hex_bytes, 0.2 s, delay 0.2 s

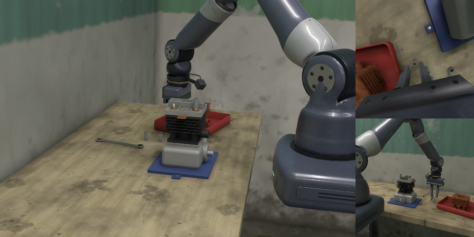R 8 421 1419, -1 100 0, -38 0 -92, 26. Base. Camera 1238, 1 27 96, 100 -3 0

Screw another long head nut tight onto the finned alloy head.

7FD80C8147FD7F9343C3F800800800
